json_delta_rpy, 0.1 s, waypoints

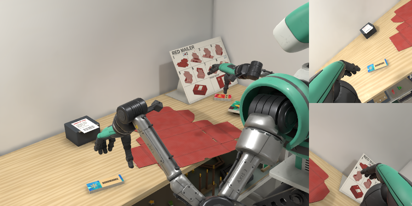R 587 -232 1025, 55 -8 -83, 83 -3 55, 96, tips 15 -12 123, 21 106 124, 4 106 125, -13 107 122, -28 104 102. L 373 474 1044, 0 0 -100, -100 0 0, 96, tips 15 12 123, 21 -106 124, 4 -106 125, -13 -107 122, -28 -104 102. Base. Camera -409 977 1644, 70 -58 -42, -65 -76 -3

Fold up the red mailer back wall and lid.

{"right": {"position": {"x": -5.5, "y": -7.7, "z": -7.8}, "rotation": {"roll": 2.9, "pitch": 2.6, "yaw": -2.9}, "thumb": {"thumb_x": -0.1, "thumb_y": 0.1, "thumb_z": 0.0}, "index": {"index_x": 0.0, "index_y": -0.1, "index_z": 0.0}, "middle": {"middle_x": 0.0, "middle_y": -0.1, "middle_z": 0.0}, "ring": {"ring_x": 0.0, "ring_y": -0.2, "ring_z": 0.1}, "little": {"little_x": 0.0, "little_y": -0.1, "little_z": 0.1}}, "left": {"position": {"x": 0.1, "y": -0.1, "z": 0.6}, "rotation": {"roll": 0.1, "pitch": 0.0, "yaw": 0.0}}, "base": {"forward": 0.0, "left": 0.7, "turn_left": 0.0}}
